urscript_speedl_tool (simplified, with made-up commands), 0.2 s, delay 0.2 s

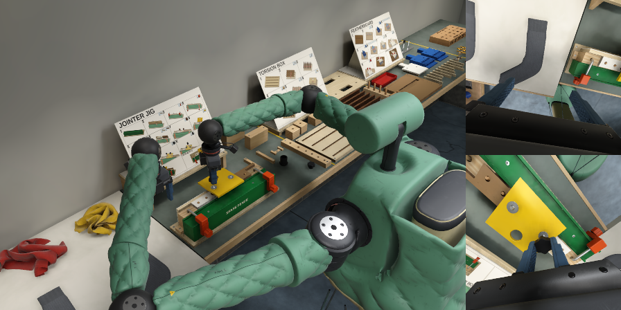R -106 1096 1405, 0 100 -1, 22 0 -98, 28. L -278 992 1137, 0 100 0, 72 0 70, 110. Base. Camera 1264, -2 58 82, 100 3 0

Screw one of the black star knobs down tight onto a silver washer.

right: speedl(in_tool([0.000, 0.000, 0.014, 0.02, 0.02, 0.00]), a=5)
right: rq_move(221)
left: speedl(in_tool([0.000, 0.000, 0.000, 0.00, 0.00, 0.00]), a=5)
left: rq_move(0)
set_base([0.000, 0.000, 0.00])
